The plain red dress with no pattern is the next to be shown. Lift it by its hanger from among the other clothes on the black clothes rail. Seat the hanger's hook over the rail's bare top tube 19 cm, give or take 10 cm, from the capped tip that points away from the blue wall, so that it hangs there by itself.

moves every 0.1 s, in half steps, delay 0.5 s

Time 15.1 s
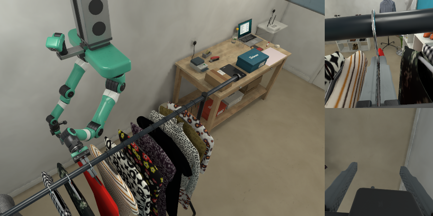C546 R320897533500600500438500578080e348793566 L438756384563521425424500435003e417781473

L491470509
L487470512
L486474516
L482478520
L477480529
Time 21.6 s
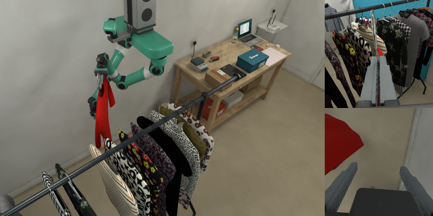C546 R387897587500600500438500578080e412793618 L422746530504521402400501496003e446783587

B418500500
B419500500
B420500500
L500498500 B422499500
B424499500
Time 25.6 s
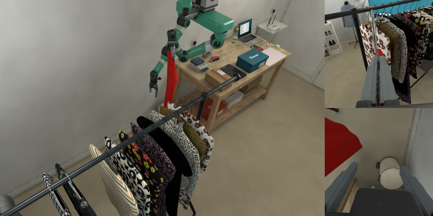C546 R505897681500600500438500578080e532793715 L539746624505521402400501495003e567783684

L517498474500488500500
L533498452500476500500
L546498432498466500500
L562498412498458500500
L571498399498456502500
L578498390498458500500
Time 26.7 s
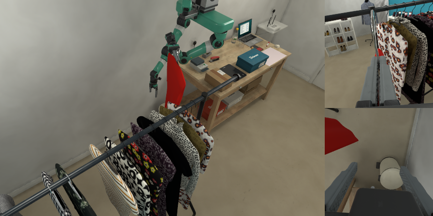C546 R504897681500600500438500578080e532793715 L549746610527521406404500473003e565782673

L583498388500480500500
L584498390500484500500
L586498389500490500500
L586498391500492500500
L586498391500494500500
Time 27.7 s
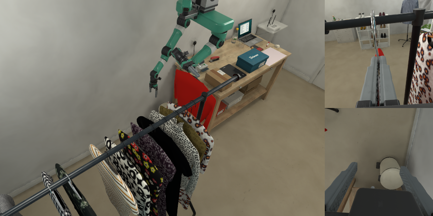C546 R504897681500600500438500578080e532793715 L582746565560521422421500439003e576777639

L524498467
hold
L501498494
hold
hold
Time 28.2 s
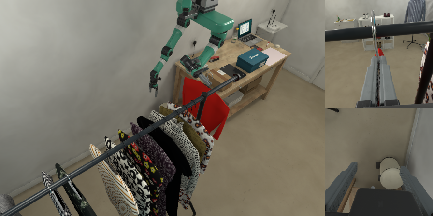C546 R505897681500600500438500578080e532793715 L599746545563520425424500436003e585774626

hold
hold
hold
hold
hold
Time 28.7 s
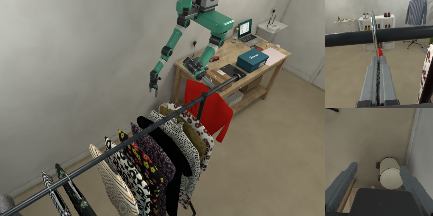C546 R504897681500600500438500578080e532793715 L602746541563521425424500435003e587773624

hold
hold
L509498489
L520498480
L527498469
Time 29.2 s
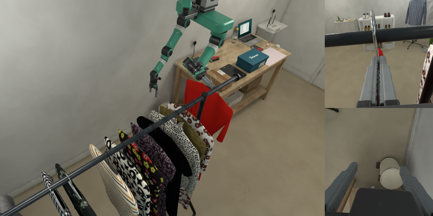C546 R504897681500600500438500578080e532793715 L602746541563521425424500435003e587773624

L528500466
L528502466
L527504469
L523506473
L520510478
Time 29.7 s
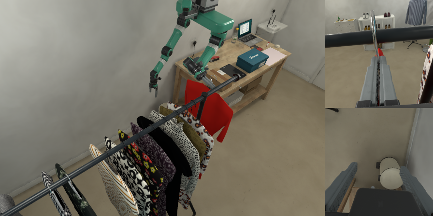C546 R504897681500600500438500578080e532793715 L603746540563521425424500435003e588773623

L516514482
L514518482
L510520485
L511522487
L509524491
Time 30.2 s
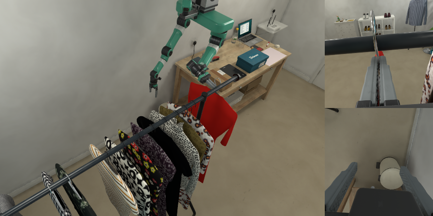C546 R504897681500600500438500578080e532793715 L608747534563521425424500435003e592772620

L507526493
L504526496
L502524496
L500516498
L500508498
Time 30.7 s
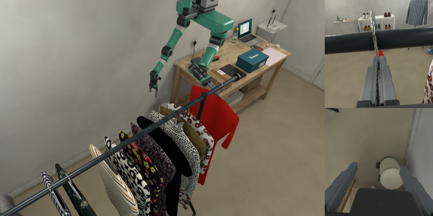C546 R504897681500600500438500578080e532793715 L611751530563521425424500435003e594773619

hold
L500500500
hold
hold
hold
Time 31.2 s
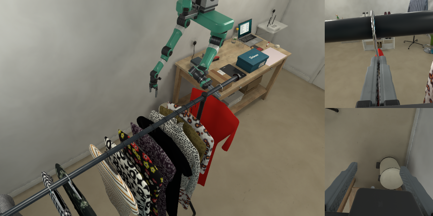C546 R504897681500600500438500578080e532793715 L612756529563521425424500435003e596775620

hold
L500502500500500502540
L500502500500500502540
L500502500500500500540
L500500500500500500527
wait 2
L498498502
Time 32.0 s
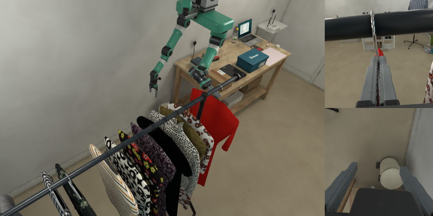C546 R504897681500600500438500578080e532793715 L612756529563521425424500435003e596776620

L489496511
L477492527
L459486547
L447480565
L435472578
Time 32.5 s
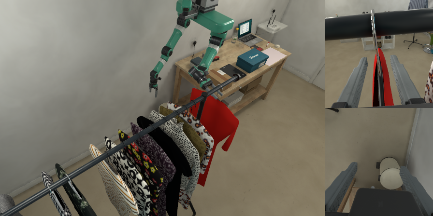C546 R504897681500600500438500578080e532793715 L612756529563521425424500435045e596776620

L429466585
L424462589
L422458592500498500500
L422456594
L422454594
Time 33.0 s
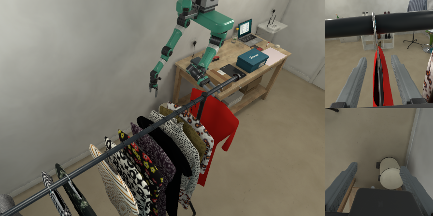C546 R505897681500600500438500578080e532793715 L607754535563521425423500436045e592777622

L426456589
L433460582
L445468565
L461478547
L477488527
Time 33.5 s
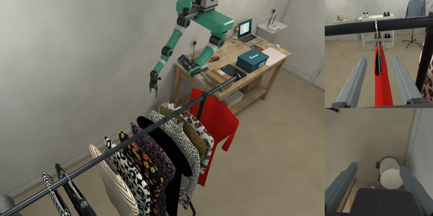C546 R504897681500600500438500578080e532793714 L592747553563521425424500436045e581775630

hold
hold
hold
hold
hold
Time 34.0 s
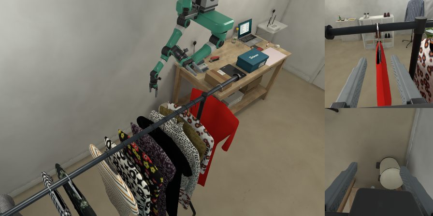C546 R504897681500600500438500578080e532793715 L579739568563521425424500435045e571770638

hold
hold
hold
hold
hold
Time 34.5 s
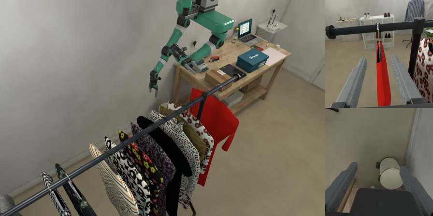C546 R504897681500600500438500578080e532793715 L578739569563521426424500435045e570769639

hold
hold
hold
hold
hold
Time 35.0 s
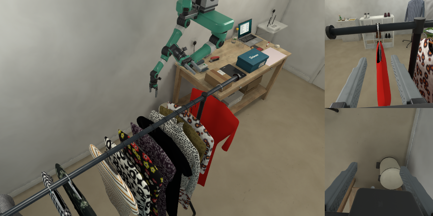C546 R504897681500600500438500578080e532793715 L578739569563521426424500435045e570769639

done
